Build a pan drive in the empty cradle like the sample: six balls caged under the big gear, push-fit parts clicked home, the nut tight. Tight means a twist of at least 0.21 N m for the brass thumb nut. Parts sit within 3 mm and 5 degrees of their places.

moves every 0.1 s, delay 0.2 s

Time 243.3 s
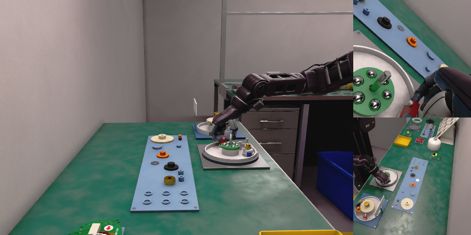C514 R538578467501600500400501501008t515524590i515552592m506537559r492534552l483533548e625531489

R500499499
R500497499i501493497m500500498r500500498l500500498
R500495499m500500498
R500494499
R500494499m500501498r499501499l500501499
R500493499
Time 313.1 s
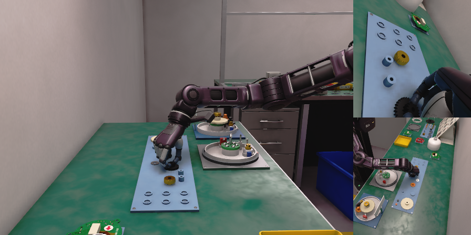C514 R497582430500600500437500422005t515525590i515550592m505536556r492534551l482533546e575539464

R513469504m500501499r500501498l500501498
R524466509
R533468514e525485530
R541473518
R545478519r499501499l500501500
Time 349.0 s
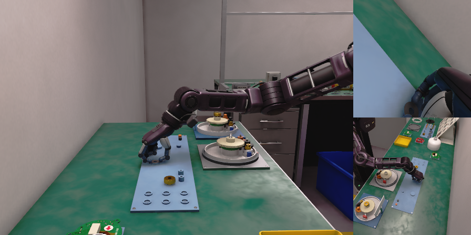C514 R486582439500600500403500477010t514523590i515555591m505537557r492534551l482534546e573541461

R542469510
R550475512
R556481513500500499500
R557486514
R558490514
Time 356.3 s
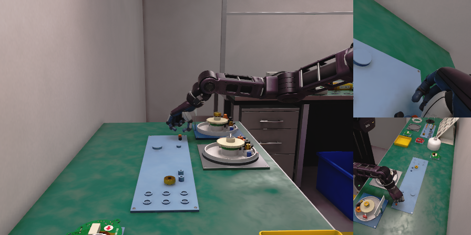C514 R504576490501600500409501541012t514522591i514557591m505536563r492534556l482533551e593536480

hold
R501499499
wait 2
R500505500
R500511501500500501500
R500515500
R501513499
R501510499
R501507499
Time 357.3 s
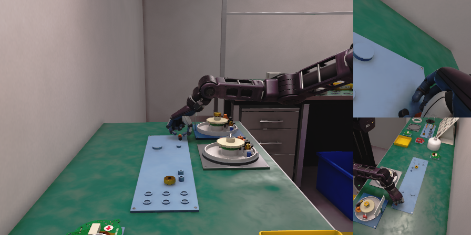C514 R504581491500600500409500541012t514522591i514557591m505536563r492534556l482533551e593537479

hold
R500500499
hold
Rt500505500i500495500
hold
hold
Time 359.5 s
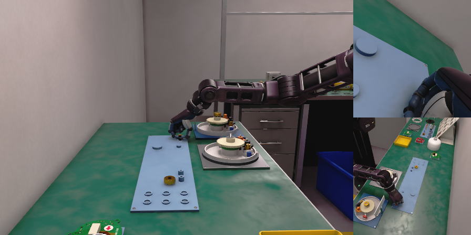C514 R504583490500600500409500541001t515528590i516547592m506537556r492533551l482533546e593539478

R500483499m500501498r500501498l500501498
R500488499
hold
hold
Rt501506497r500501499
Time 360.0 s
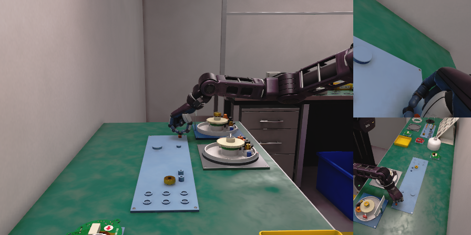C514 R504578491500600500409500541002t514528591i516547592m506537553r492534548l482535543e593537479

R501499499
R502495498500499500500
R505487496500497500500
R513481490501493499500r499501500
R526479482501489499500
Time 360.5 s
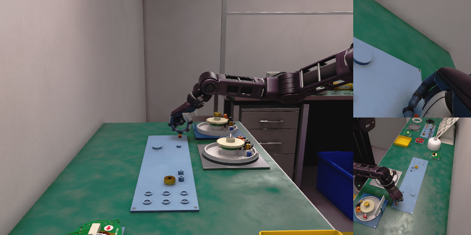C514 R505576490500600500408500540002t515528591i516547592m506538553r492535547l482535543e594537480

R537481474500485499500e535485520
R545485469500483498500e540481521
R548490467500483498500
R548493466500483498500
R549495465500482498500
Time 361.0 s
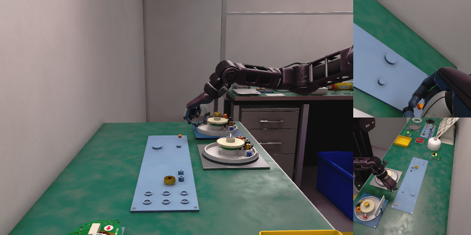C514 R520567479501600501402501519002t515528591i516547592m506538553r491536547l482535543e606530487

R549498465500482498500
R547501466500483498500
R545503468500484498500
R537505473500486498500
R526508481500490498500
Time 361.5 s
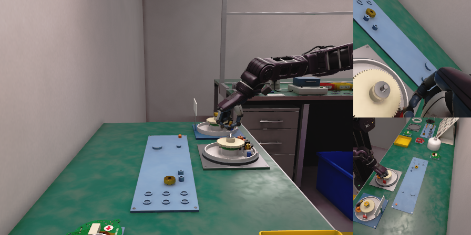C514 R544566463503600504401503490002t515528591i516547592m506538553r491536547l482535543e625517493

R515508489500494499500
R507505495
R502501498499499499500
hold
hold
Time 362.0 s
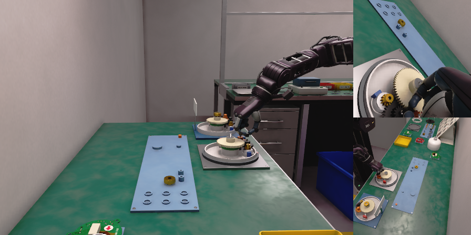C514 R554569456504600504403505477002t515528591i516547592m506538553r491536547l482535543e631509494

R499500499
R499502499
R498503499
hold
R499501499
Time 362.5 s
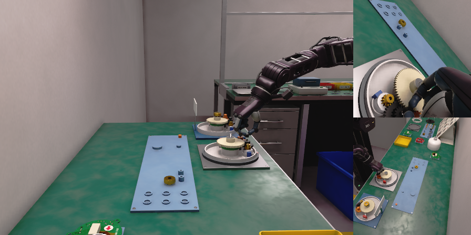C514 R554569456504600504403505477002t515528591i516547592m506538553r491536547l482535543e630509494

R499502498
R500504498
R500505499
R500505499
R500499499
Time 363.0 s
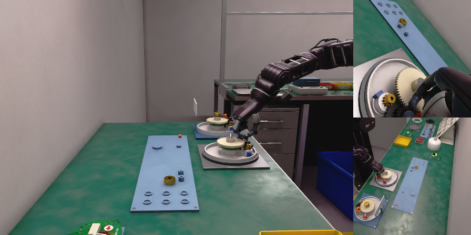C514 R553571456504600504403505477002t515528590i516547592m506538553r491536547l482535543e630511494

Rt501504500i501494497
hold
hold
hold
Rt501506497
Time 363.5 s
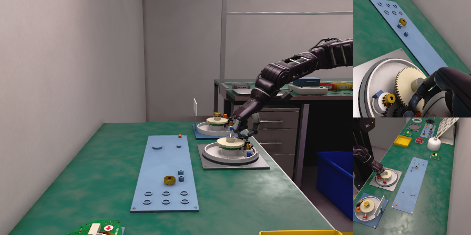C514 R553570456504600504403505477002t515527591i516547592m506538553r491536547l482535543e630511494

hold
R499499499
hold
hold
hold
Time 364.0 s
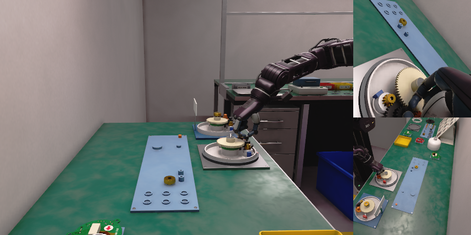C514 R553570456505600504403505477002t515527591i516546592m506538553r491536547l482535543e630511494

R500502500
R500503500
R500504499
R499505499
R499505499
R500500499
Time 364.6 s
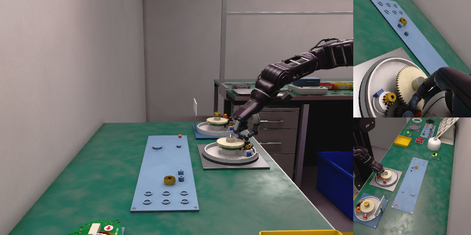C514 R553571456504600504403505477002t515527591i516546592m506538553r491536547l482535543e630511494

hold
hold
R499500499
hold
hold
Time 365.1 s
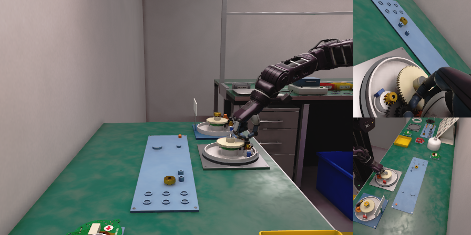C514 R553572456505600504403505477002t515527591i516546591m506538553r491536547l482535543e630511494

Rt501505498i501497498
Rt500502499i500498499
Rt500499500i500501500
Rt500497500i500503500
Rt500495500i500505500
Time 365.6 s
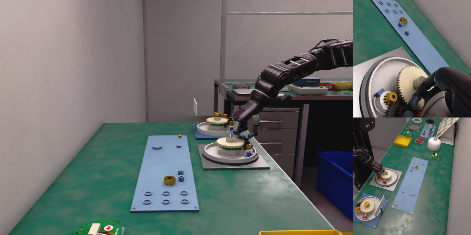C514 R553572456505600504403505477002t515527591i516546591m506538553r491536547l482535543e630511494

Rt500494500i499508500m500499503r500499502l500500501
Rt500499500m500500505r500498505l500498504
Rm500500506r500500504l500499503
Rm500500505r500500502l501499505
Rm500500504r500500502
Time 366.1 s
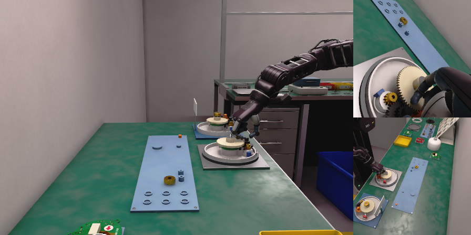C514 R553572456504600504403505477011t515522590i515555591m506537556r491534550l482534545e630511494

Rm500500503l501499503
hold
Rr500500502l500500501
Rl500500501
Rr500500502
hold
R499500499
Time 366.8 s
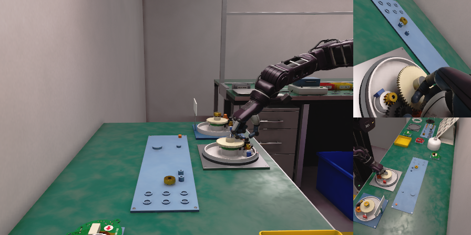C514 R553572456504600504403505477010t515523590i515555591m506537562r491534554l482533550e630511494

hold
Rt499500500
hold
hold
R500491499i499501501
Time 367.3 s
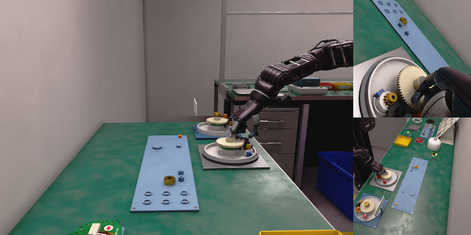C514 R553572456504600504403505477010t515523590i515555591m506537562r491534555l482533550e630512494

R499482500501501500500
R496472502500504501500
R492468505500507501500t500499500i500501500
R484473513500512500500
R475481520500516500500
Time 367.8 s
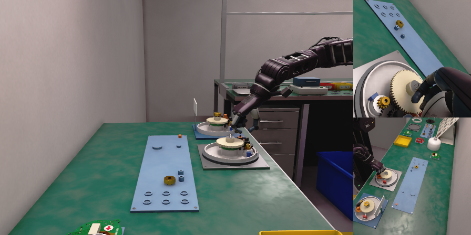C514 R552566456504600504402505479010t514523590i514556592m506537562r491534555l482533550e630509494

R470490524499519501500t500499500
R469494525500519501500
R469497525500519501500
R469498525500519501500
R469501525500518501500e475514494
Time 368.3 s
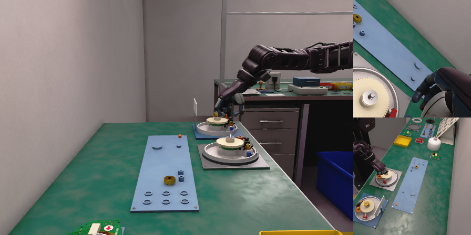C514 R541557466504600502400504506012t514522590i514556592m506537562r491534555l482533550e623516493

R469503525501518501500e475507495
R469505525501519502500e474502495
R470507525501519502500e474501494
R470509525501519501500e473499493
R470512525501519501500e472498492
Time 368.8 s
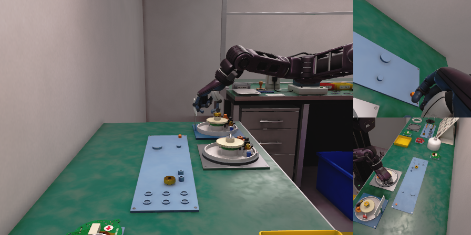C514 R525557480503600500407503537012t514522590i514557592m506537562r491534555l482533550e610523490

R471515524501519502500e472501490
R473518523502518502500e472507487
R477524520502518501500e473511485
R481528516501518501500
R488528510501516501500
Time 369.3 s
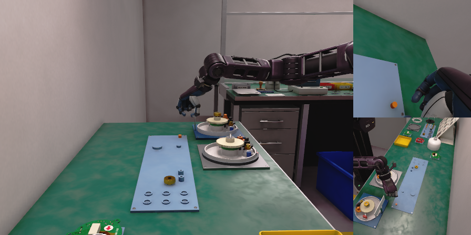C514 R511564492501600499424501565012t514522590i514557592m506537562r491534555l482533550e596524486

R494523505501512501500
R499514501501507501500
R500505500
hold
hold
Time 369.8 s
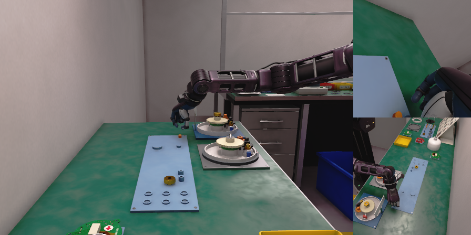C514 R505576497500600500442500581012t514522590i514557592m506537562r491534555l482533550e587529479

R501499499
R501503499
R501509500
R500514500500499500500
R500515500
R501513499
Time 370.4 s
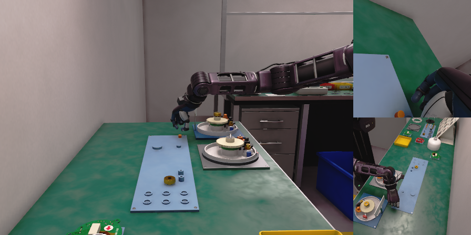C514 R505578497500600500442500581012t514522590i514557592m506537562r491534555l482533550e587530479

R501508499
R501504499
hold
hold
Rt501505500i501494500
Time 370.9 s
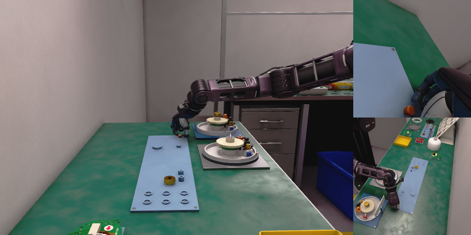C514 R505583498500600500441500581012t514522590i514557592m506537562r491534555l482533550e587532478

hold
Rt500504500
Rt500502500i501494500
Ri501494500
Rt500502500i500494500
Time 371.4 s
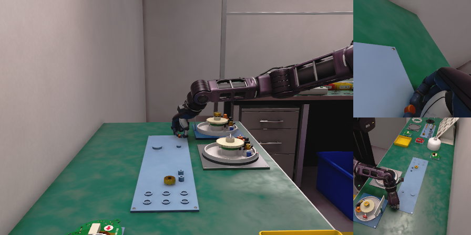C514 R505583498500600500441500581005t515526590i515551592m506537562r491534555l482533550e587533478

Rt500500499i500499498
Rt500503498i500497497m500500498r500500498l500500498
Rt501504497m500500497l501500498
Rt501506498i501495498r500500498
Rm500500497r500500498l501501498
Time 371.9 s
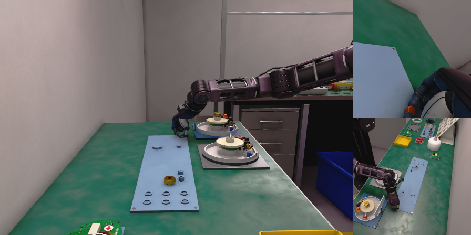C514 R505583498500600500441500581003t514526590i515547592m506537562r491534555l482533550e587533478

Rr500500498
Rm500500497r500500498l500500498
Rr500500498l500500498
hold
Rm500500498r500500498l500500498
R501499499
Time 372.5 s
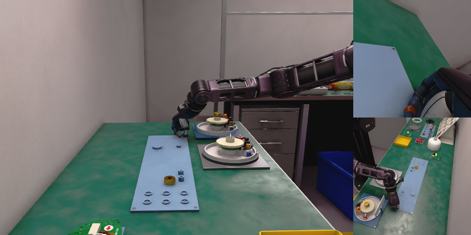C514 R505583498500600500441500581002t515527590i516547592m506537556r492534550l482533546e587533478

Rm500500498r500501498l500501498
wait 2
R501495499
R501490499m500501499r500501499l500501499
R501484499
R501483499
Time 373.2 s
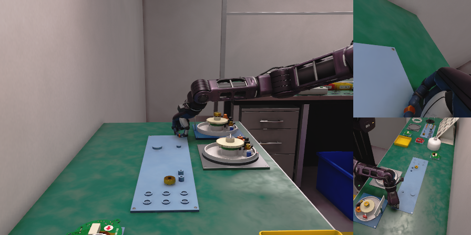C514 R505582497500600500441500581002t515527590i516547592m506537554r492535548l482534543e587532478

R500488499
hold
R500498499
hold
hold
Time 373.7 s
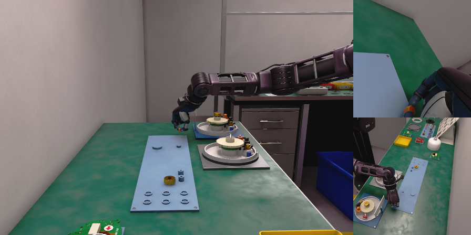C514 R505577497500600500441500581003t515527590i516547592m506538553r492536547l481535542e587530479

R502491499501497500500
R503481497501493500500
R509471492500488500500
R516466487500484500500
R524468481500482500500e529483519
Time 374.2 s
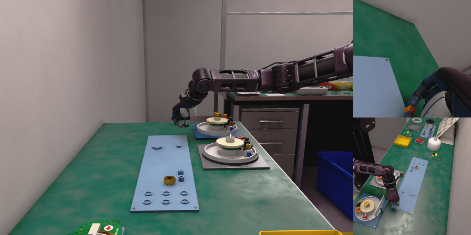C514 R505573497500600501436499577003t515527590i516547592m506538553r492536547l481535542e588529480

R529472477500481500500e533481519
R533479473500481500500
R534484472500481500500
R536490471500480499500
R536493471499480499500
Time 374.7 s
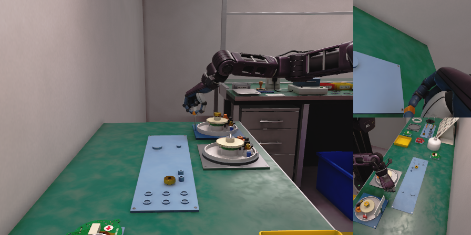C514 R518559487499600502416498554003t515527590i516547592m506538553r492536547l481535542e603521489

R536497470499481500500
R536500470499481500500
R536504470500480500500
R535508471500480499500
R534515472499481499500
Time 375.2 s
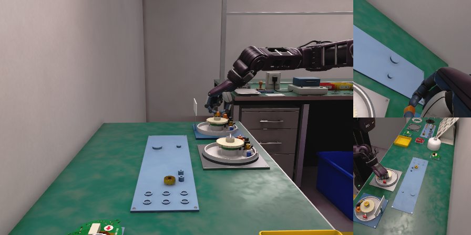C514 R536557472498600501403498523003t515527590i516547592m506538553r492536547l481535542e620513494

R530521475499482500500
R520523483499485500500
R510520491500490500500
R504513496500495500500
R501505498500498500500
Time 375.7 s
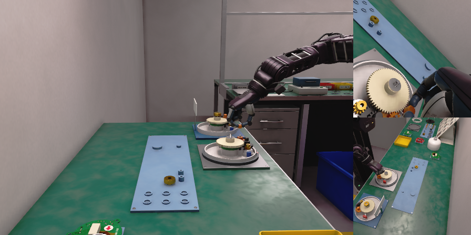C514 R550566461498600501400498492003t515527590i516547592m506538553r492536547l481535542e631507494

hold
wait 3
R499500499
hold
hold
hold
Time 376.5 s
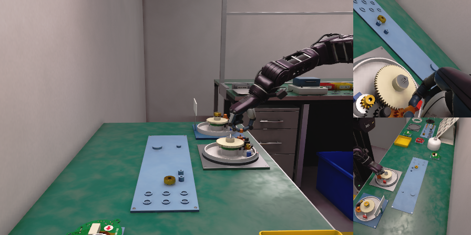C514 R550568461498600501401498490003t515527590i516547592m506538553r492536547l481535542e631507494

R499501500
R498503500
R498503500
hold
R500501499
R500503499
